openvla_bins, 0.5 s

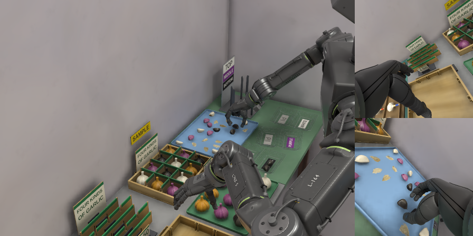R 240 23 1859, -1 85 53, -92 -21 32, 36, tips 12 15 105, 20 64 105, 6 63 105, -8 34 55, -18 33 50. L 52 232 1230, 3 86 51, 98 9 -20, 81, tips 13 10 103, 18 -89 104, 3 -90 105, -11 -90 102, -24 -88 86. Base. Camera 1033, -3 -86 -52

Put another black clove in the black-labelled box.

120 134 131 129 128 127 80 128 133 128 128 124 128 128 124 128 128 128 128 128 128 128 128 128 128 128 128 128 255 128 128 128 128 128 128 128 128 128 128 128 128 128 128 128 128 128 128
